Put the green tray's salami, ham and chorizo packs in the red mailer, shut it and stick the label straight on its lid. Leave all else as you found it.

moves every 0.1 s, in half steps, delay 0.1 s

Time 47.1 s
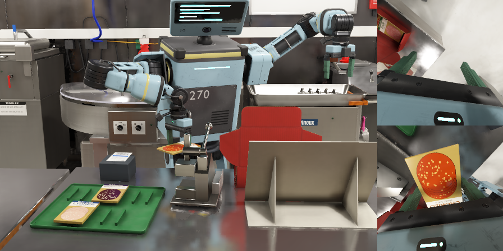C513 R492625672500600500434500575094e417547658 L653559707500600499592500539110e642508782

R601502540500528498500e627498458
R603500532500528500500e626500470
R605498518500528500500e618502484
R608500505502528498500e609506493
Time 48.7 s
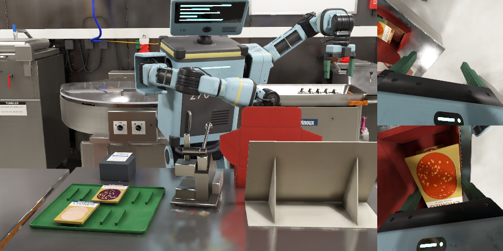C513 R576628667500600500506500600094e501555659 L654559707500600499592500539110e642508782

hold
hold
hold
R499526488
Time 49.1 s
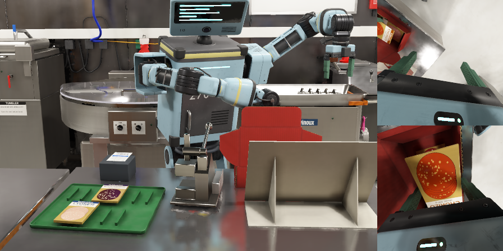C513 R576628667501600500505500600094e501555659 L653559707500600499592500539110e642508782

R498552478
R498564482
R501560490
R500556498
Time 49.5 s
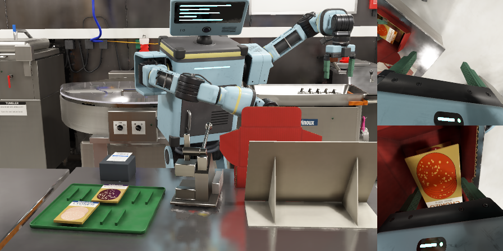C513 R576638663500600501505499600094e501561659 L653559707500600499592500539110e642508782

R500552500e509526509
R500540502e507518507
R500526500
R500514500
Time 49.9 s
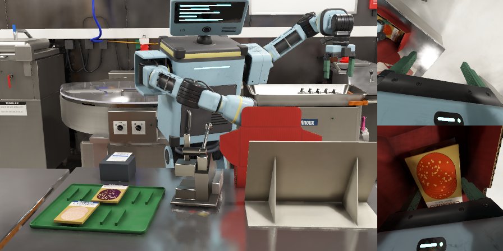C513 R576649663500600500505500600094e503567661 L653559707500600499592500539110e642508782

hold
hold
hold
R500500500500500500511
hold
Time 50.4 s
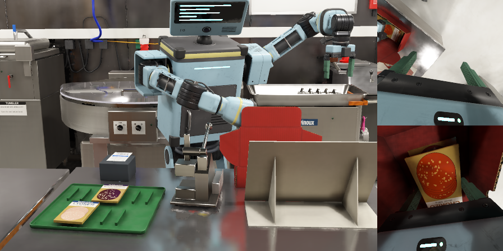C513 R576650663500600500505500600094e503568661 L653559707500600499592500539110e642508782

hold
hold
R500478500
R500436500
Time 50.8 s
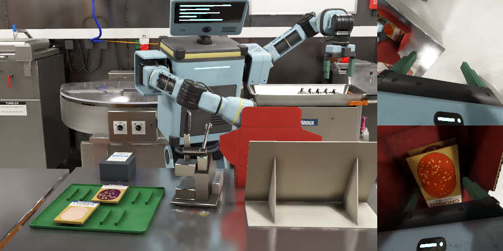C513 R576648663500600500505500600105e502568661 L653559707500600499592500539110e642508782

R498406502
R491400505e485436486
R476412520
R454430538
